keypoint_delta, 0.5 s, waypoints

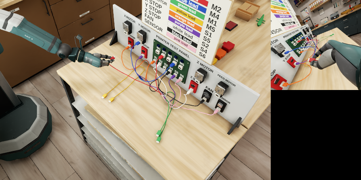R -137 896 915, 78 39 49, 53 0 -85, 3, tips 14 34 124, 16 59 126, 6 45 62. Base. Camera 1009, -1 78 62, 100 1 0

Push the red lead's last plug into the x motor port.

R509467555491502510489502520t503513496i502486495m500500500 B500500500
